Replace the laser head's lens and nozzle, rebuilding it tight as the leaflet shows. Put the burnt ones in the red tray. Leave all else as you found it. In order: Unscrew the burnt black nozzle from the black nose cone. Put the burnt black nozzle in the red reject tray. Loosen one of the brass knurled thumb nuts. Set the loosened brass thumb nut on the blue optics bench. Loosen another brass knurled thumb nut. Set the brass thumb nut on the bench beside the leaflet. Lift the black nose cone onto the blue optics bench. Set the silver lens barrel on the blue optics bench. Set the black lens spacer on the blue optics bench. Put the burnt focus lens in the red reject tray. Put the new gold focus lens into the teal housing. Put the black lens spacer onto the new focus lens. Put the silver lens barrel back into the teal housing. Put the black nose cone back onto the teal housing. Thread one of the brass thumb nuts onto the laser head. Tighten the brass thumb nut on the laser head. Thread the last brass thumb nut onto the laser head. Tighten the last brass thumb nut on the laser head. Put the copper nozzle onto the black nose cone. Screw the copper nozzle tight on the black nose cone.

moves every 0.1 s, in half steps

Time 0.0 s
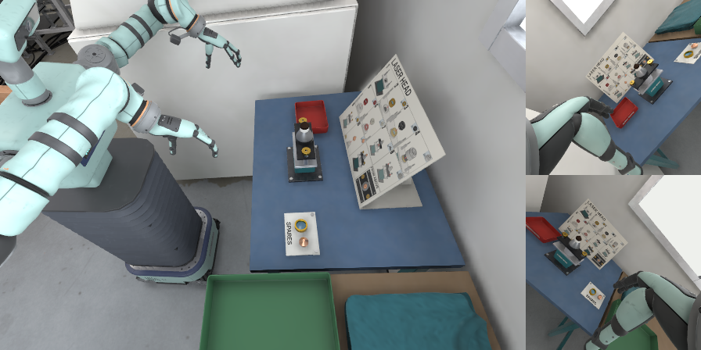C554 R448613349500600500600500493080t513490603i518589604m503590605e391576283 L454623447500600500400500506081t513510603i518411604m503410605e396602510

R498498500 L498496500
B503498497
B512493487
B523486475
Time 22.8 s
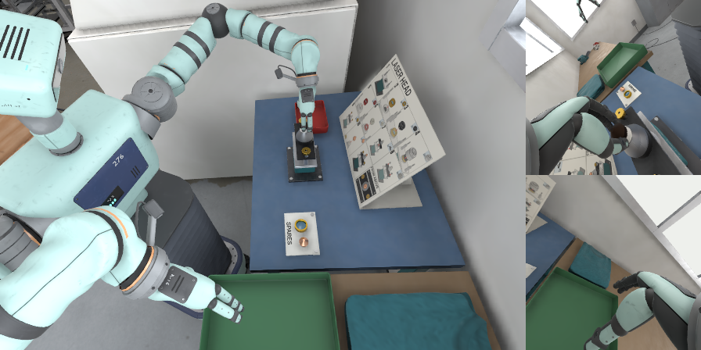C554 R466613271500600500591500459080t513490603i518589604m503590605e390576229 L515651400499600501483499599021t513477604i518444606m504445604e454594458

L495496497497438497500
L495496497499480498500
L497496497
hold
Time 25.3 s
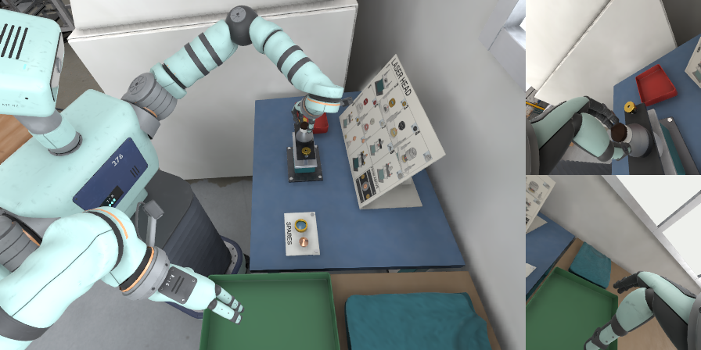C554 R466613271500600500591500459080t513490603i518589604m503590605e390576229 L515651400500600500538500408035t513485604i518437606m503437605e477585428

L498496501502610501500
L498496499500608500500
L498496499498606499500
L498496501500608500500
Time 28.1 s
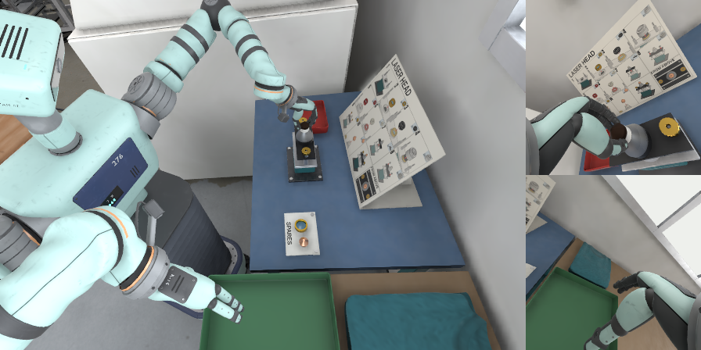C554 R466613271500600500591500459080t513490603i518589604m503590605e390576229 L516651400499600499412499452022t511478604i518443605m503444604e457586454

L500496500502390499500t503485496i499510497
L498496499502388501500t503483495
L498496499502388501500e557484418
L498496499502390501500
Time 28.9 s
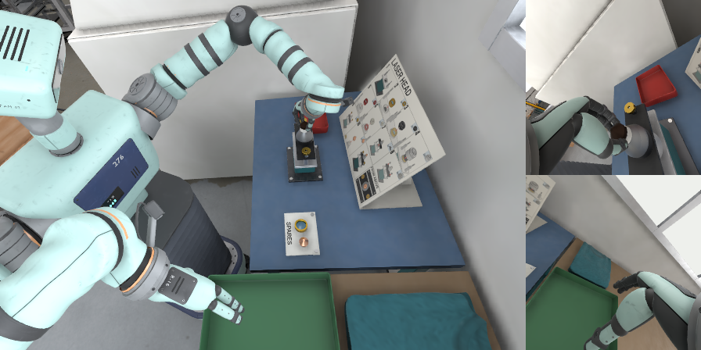C554 R466613271500600500591500459080t513490603i518589604m503590605e390576229 L516651400500600500557500418021t512477604i517443605m503444605e477585428

L498496501500390500500
L498496501500392500500
L496496501500392500500
L496496501500390500500
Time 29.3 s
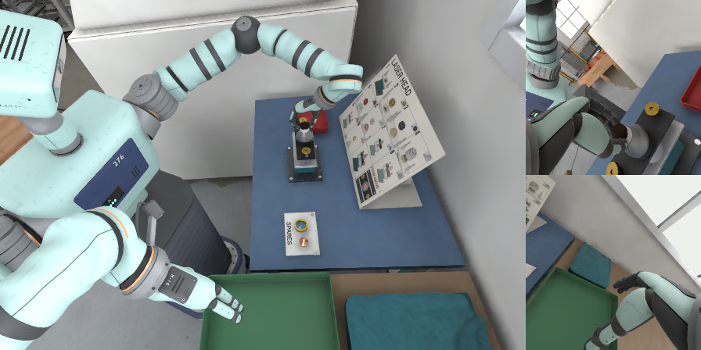C554 R466613271500600500591500459080t513490603i518589604m503590605e390576229 L516651400500600500599500487021t512477604i517443605m503444605e478592430

L496496501500390500500
L496496501501390498500
L496496501499390498500
L496496501498390499500
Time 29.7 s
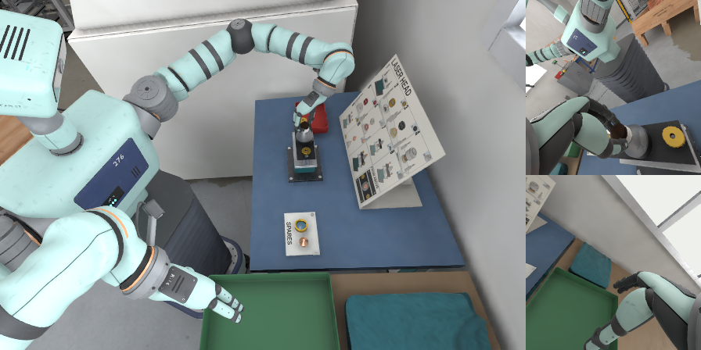C554 R466613271500600500591500459080t513490603i518589604m503590605e390576229 L516651400500600501577499564021t512477604i517443605m503444605e472599443

L496496499498390499500
L496496499499390498500t504485496i500511497
L496496499499390498500
L496496499499390498500
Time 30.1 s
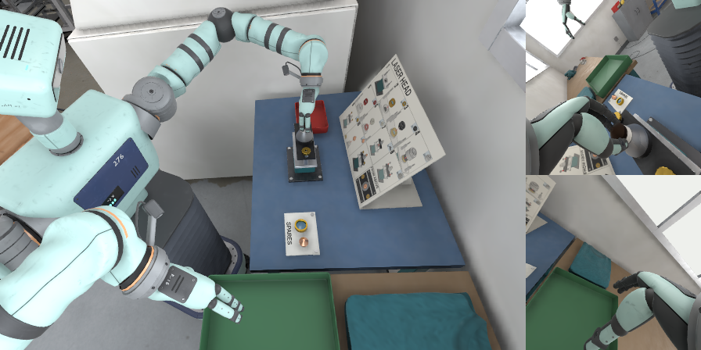C554 R466613271500600500591500459080t513490603i518589604m503590605e390576229 L516651400499600502504498600021t512477604i518443605m503445605e458596456

L496496499499396498500
L497496497496436499500
L497496497496478499500
hold
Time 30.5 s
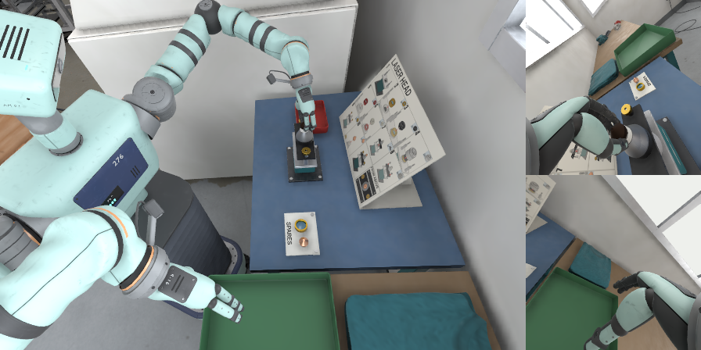C554 R466613272500600500591500459080t513490603i518589604m503590605e390576229 L516651400499600500465500594021t512478604i518443605m503445605e450592461

hold
L496496499501502498500t503488497i499508498m500502499
Lt501496500i500503500m500501500
L496496499500506500500t500501500i500499500m500499500
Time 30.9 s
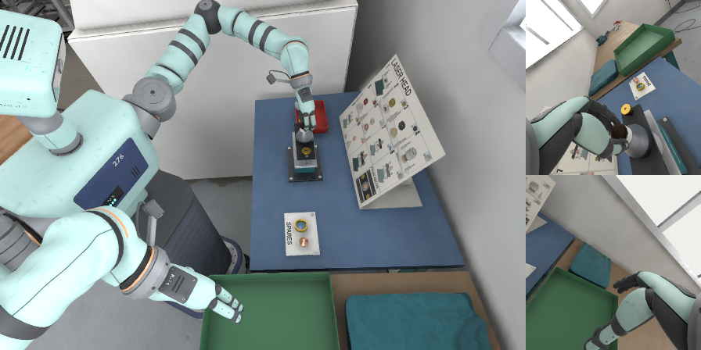C554 R466613271500600500591500459080t513490603i518589604m503590605e390576229 L515651400500600500466500594023t512479605i518443605m503444605e449592461

L496496499500514500500t500501500i500499500m500499500
L498498499500540500500t500502500i500498500m500498500
L498498499500570500500t500502500i500498500m500497500
L499496498500590500500t500505500i500496500m500495500
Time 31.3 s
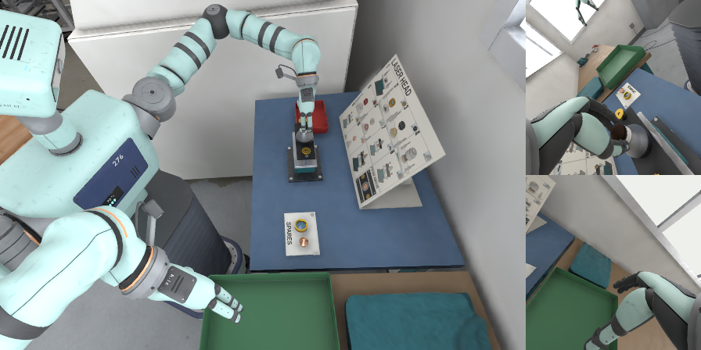C554 R466613271500600500591500459080t513490603i518589604m503590605e390576229 L515651400499600500505500600028t512481605i518440605m503441605e455595458

L499496498500604500500e571528448
L499496498500610500500m501497500
L497496497501610498500
L497496497502610499500
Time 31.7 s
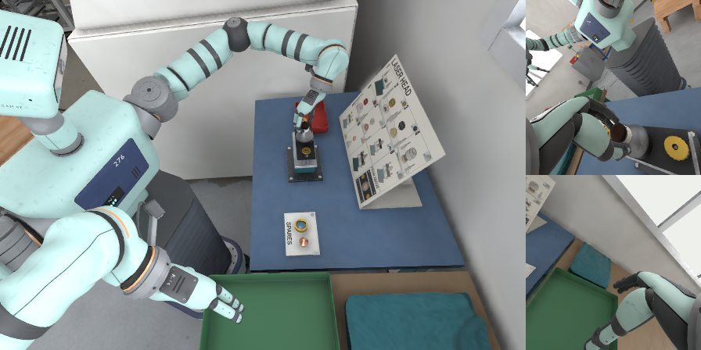C554 R466613271500600500591500459080t513490603i518589604m503590605e390576229 L516651400500600499577500564034t512484605i518437605m504438605e469600447

L496496499502608501500m500499500
L497496497502608501500
L497496497502610499500
L496494499502610499500
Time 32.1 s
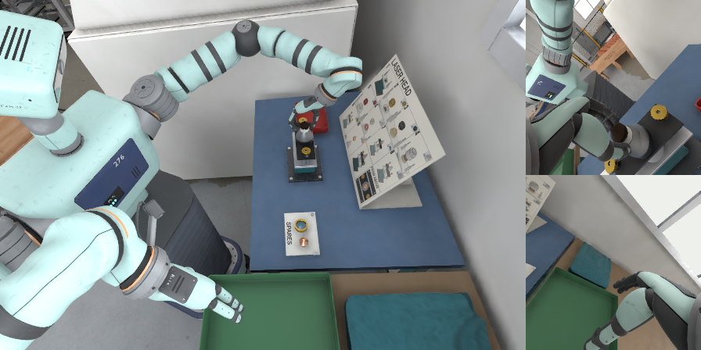C554 R466613271500600500591500459080t513490603i518589604m503590605e390576229 L515651400500600498599500487035t512485605i518437605m504437605e477596433

L496494499502610499500
L498496499502610499500
L498496501502610499500
L498496501502610499500
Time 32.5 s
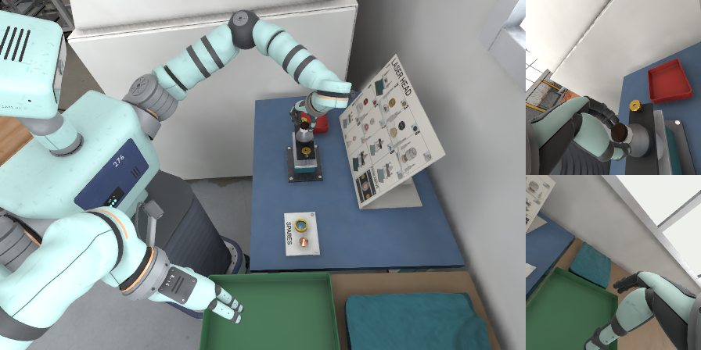C554 R466613271500600500591500459080t513490603i518589604m503590605e390576229 L515651400499600499557500418035t512485605i518437605m504437605e478588428

L498496501501610498500
L498496501501610498500
L498496499500608500500
L498496499500608500500
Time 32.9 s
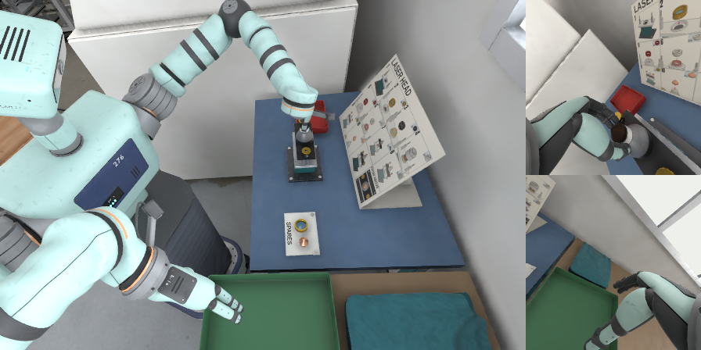C554 R466613271500600500591500459080t513490603i518589604m503590605e390576229 L516651400499600500477500403035t512485605i518437605m504437605e472583434

L498496499500608500500
L498498501498608499500
L498498501498608499500
L498496501498608499500
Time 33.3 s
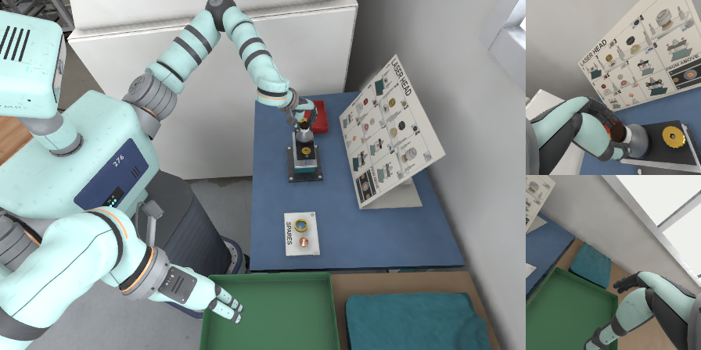C554 R466613271500600500591500459080t513490603i518589604m503590605e390576229 L515651400499600501412500452035t512485605i518437605m503437605e461585449

L498496501498608499500
L498498501498606499500
L498496501498600499500
L499494502496562499500
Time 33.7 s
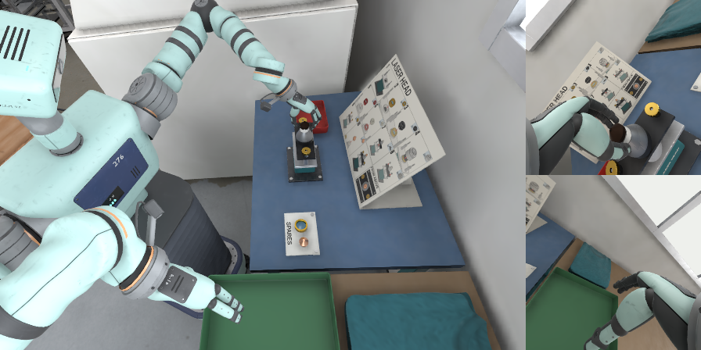C554 R466613271500600500591500459080t513490603i518589604m503590605e390576229 L515651400500600501403500526035t512485605i518437605m503437605e447590461

hold
hold
hold
L498496499
hold
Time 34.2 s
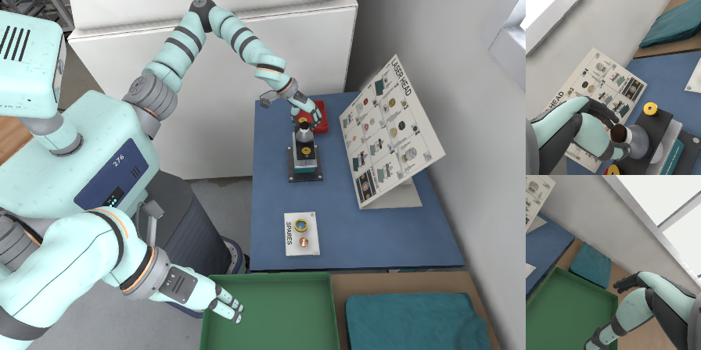C554 R466613271500600500591500459080t513490603i518589604m503590605e390576229 L516650400500600500404500529035t512485605i518437605m503437605e446591462

Lt501494500i500505500m500504500
hold
Li500505500m500504500
L496498499500498500500t500495500i500505500m500504500
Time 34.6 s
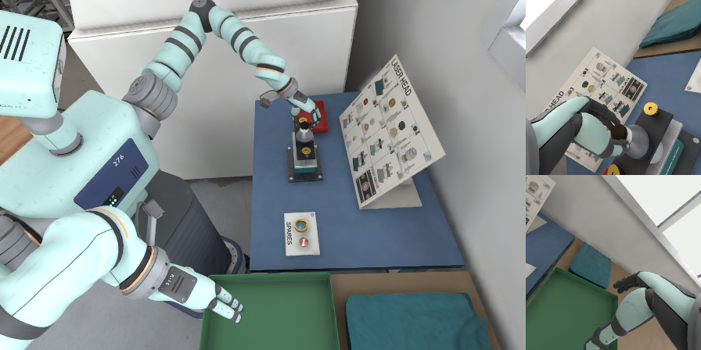C554 R466613271500600500591500459080t513490603i518589604m503590605e390576229 L516650400500600500404500528026t513480605i518442605m504441605e446591462

Lt500501500i500505500m500504500
L498496499502498501500t500501500i500501500m500504500
L498496499502494501500
L496496499500490500500t500492499i499505499m500501500
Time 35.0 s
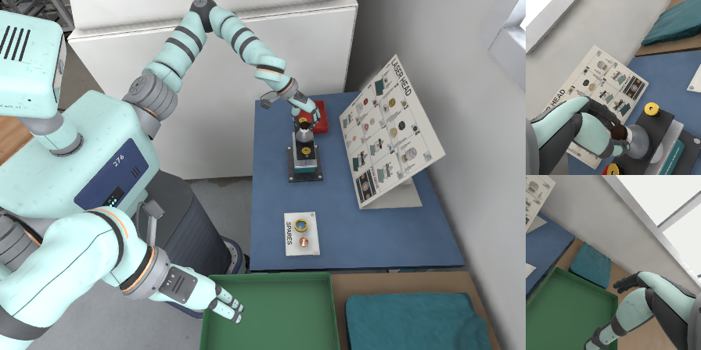C554 R466613271500600500591500459080t513490603i518589604m503590605e390576229 L516651400500600500403500525025t513481605i518443606m504444605e446591462

L496496501500474500500t501486497i499509498m500502499
L498496501500450500500
L498496499500424500500i500510497m500504498
L498498499500404500500t501488497e563474448
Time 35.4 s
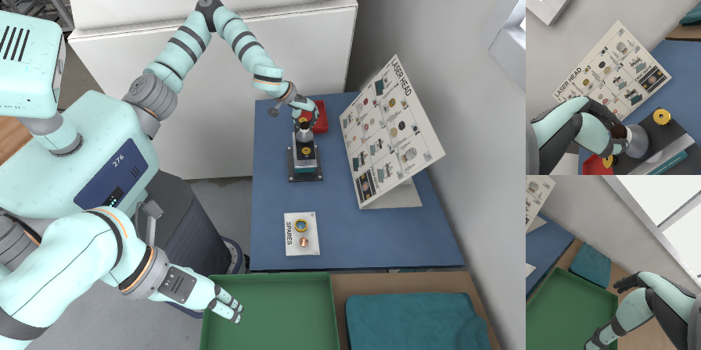C554 R466613271500600500591500459080t513490603i518589604m503590605e390576229 L515651400499600499402499480021t512478605i518444606m503444605e451589459

L498498499502394501500t501487497i499511497m500505499
L498496499502390499500t502485496i499511497m500505499
L498496499502390499500t502483495i499512496
L498496501502390501500e559482418
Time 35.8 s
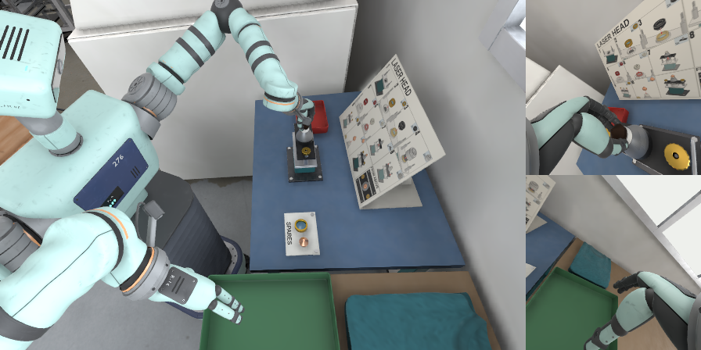C554 R466613271500600500591500459080t513490603i518589604m503590605e390576229 L516651400500600499448499414021t512478605i518445605m503445605e466584444

L498496501501390502500
L496496501502392501500
L496496501502392501500
L496496501502392501500
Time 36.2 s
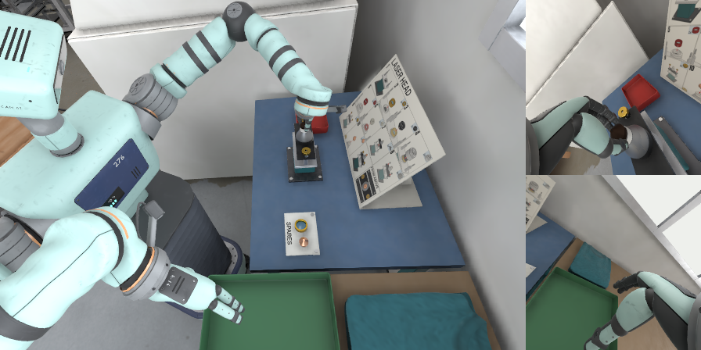C554 R466613271500600500591500459080t513490603i518589604m503590605e390576229 L516650400500600500529500404021t512478605i519445605m503445605e475584431

L496496499500392500500
L496496499500392500500
L496496501500392500500
L496496499500392500500
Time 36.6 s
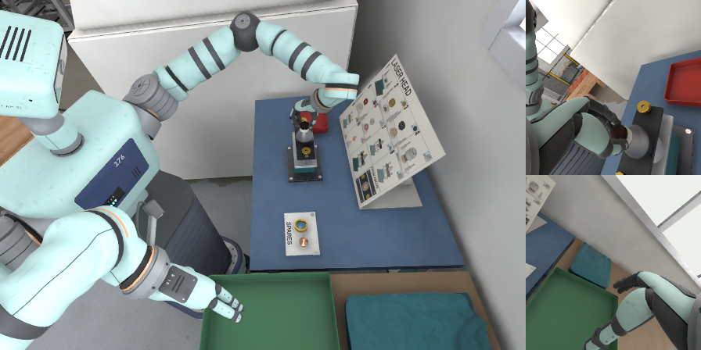C554 R466613271500600500591500459080t513490603i518589604m503590605e390576229 L516650400500600500591500458021t512478604i519445605m503445605e478589428

L496496499500392500500
L496496499500392500500
L496496499502392501500
L496498499502392499500
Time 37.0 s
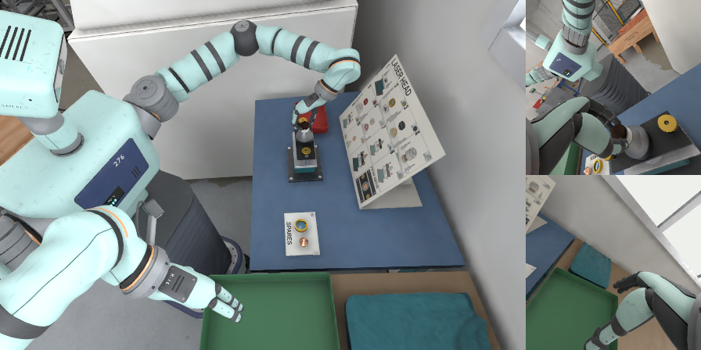C554 R466613271500600500591500459080t513490603i518589604m503590605e390576229 L515650400499600500593500538021t512478604i519445605m503445605e476598437

L496498499501390498500
L496496499498390499500t503483495m501505498
L498496499498390499500
L498496499501390498500
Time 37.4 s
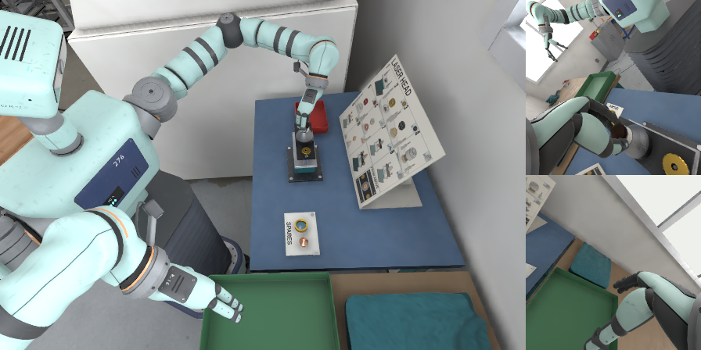C554 R466613271500600500591500459080t513490603i518589604m503590605e390576229 L515650400499600501534500594021t513478604i519444605m504444605e464599452

L496496499501392498500
L496496499499390498500
L496496499498416499500
L496496499498462499500
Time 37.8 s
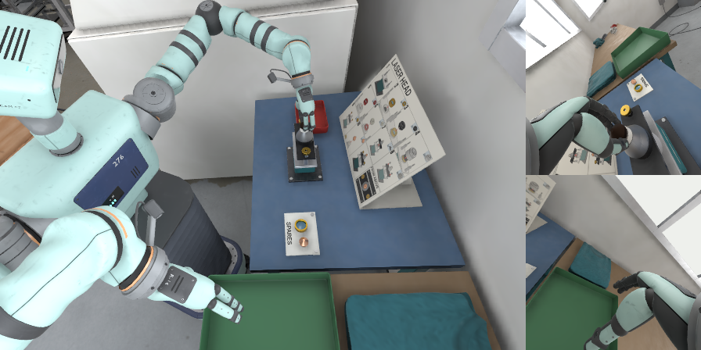C554 R466613271500600500591500459080t513490603i518589604m503590605e390576229 L515650400499600500467500594021t512478604i519444605m504444605e450593460

L496496499499490498500
hold
hold
hold
L496496499502502501500t502492498i499506498m500503499
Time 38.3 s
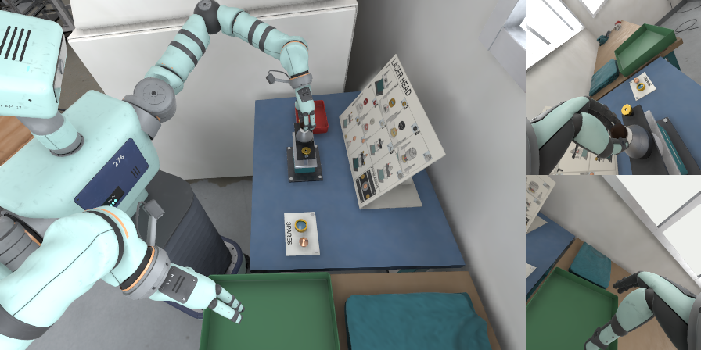C554 R466613271500600500591500459080t513490603i518589604m503590605e390576229 L515650400500600499465500594021t513478604i519444605m504444605e449592461

L496496499502504501500t500501500i500501500m500501500
L498496499500506500500i500499500m500499500
L498496499500512500500t500501500i500498500m500498500
L496496499500540500500t500501500i500498500m500497500
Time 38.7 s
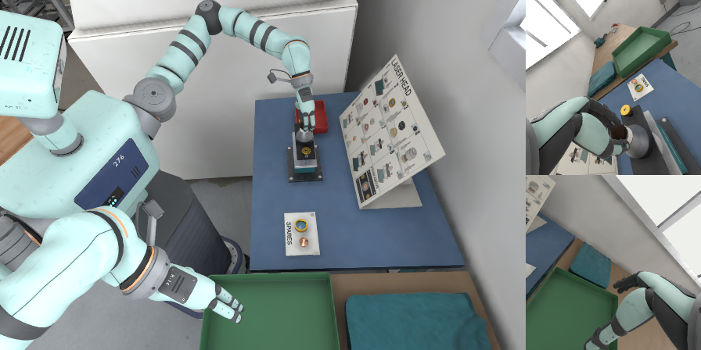C554 R466613271500600500591500459080t513490603i518589604m503590605e390576229 L515650400499600500470500595025t513480605i519442606m504443605e450592460

L496498499501570498500t500503500i500498500m500497500
L498498499500590500500t500505500i500495500m500495500
L498498499500604500500e573534451
L499498498500610500500i499497500
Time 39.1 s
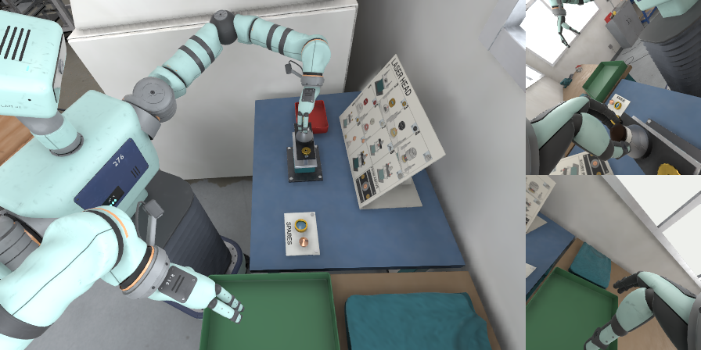C554 R466613271500600500591500459080t513490603i518589604m503590605e390576229 L515650400500600500534500594033t513484605i519438606m504438605e462599454

L499496498502610501500t500501500
L497496497502610501500
L495496497502610501500
L497496497502610499500
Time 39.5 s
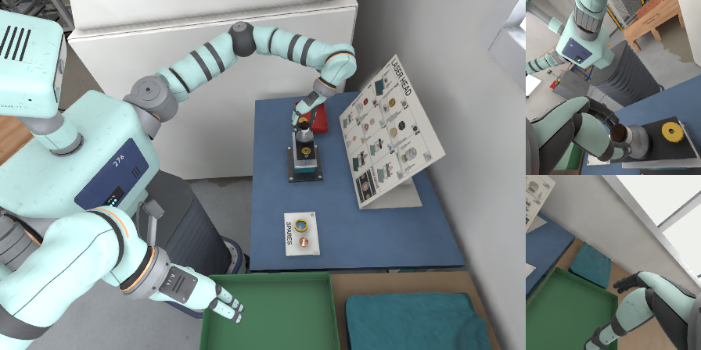C554 R466613271500600500591500459080t513490603i518589604m503590605e390576229 L515651400500600499592501538035t513485605i518437606m504437605e474601440

L497496497502610499500
L496496499502610499500
L498494499502610499500
L498494501502610499500
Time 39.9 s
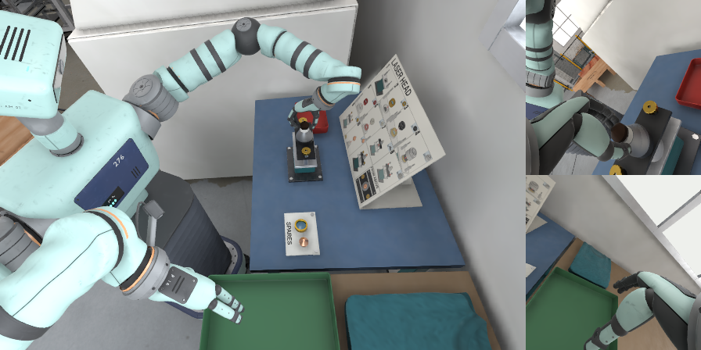C554 R466613271500600500591500459080t513490603i518589604m503590605e390576229 L515650400500600499590500457035t513485605i518437606m504437605e478592430

L496496501502610499500
L496496501502610499500
L498496501502610501500
L498496499502608501500
